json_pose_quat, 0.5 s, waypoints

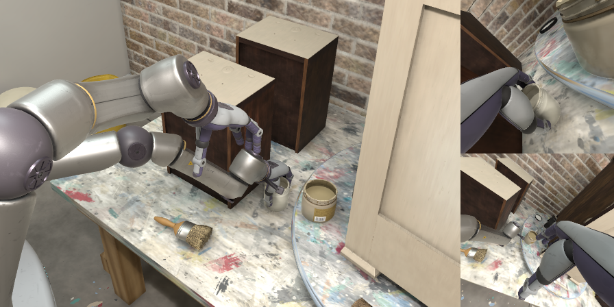R 516 -25 445, 0 0 -100, 95 30 0, 106, tips 16 -12 136, 28 115 137, 6 116 138, -18 116 134. L 796 185 46, 11 9 -99, -89 -44 -13, 67, tips 16 -10 137, 26 -93 138, 5 -94 138, -15 -89 134. Camera 193 -695 1048, 35 70 -63, 89 -45 0
{"right": {"position": [0.516, -0.025, 0.445], "rotation": [0.000, -0.591, -0.807, 0.000], "gripper": 0.106, "thumb": [0.016, -0.012, 0.136], "index": [0.028, 0.115, 0.137], "middle": [0.006, 0.116, 0.138], "ring": [-0.018, 0.116, 0.134]}, "left": {"position": [0.796, 0.185, 0.046], "rotation": [0.065, -0.848, 0.525, -0.022], "gripper": 0.067, "thumb": [0.016, -0.010, 0.137], "index": [0.026, -0.093, 0.138], "middle": [0.005, -0.094, 0.138], "ring": [-0.015, -0.089, 0.134]}}

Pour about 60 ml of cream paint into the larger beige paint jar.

{"left": {"position": [0.796, 0.184, 0.072], "rotation": [0.066, -0.848, 0.525, -0.022], "gripper": 0.052, "thumb": [0.018, -0.036, 0.133], "index": [0.025, -0.078, 0.137], "middle": [0.005, -0.082, 0.136], "ring": [-0.015, -0.085, 0.133]}}
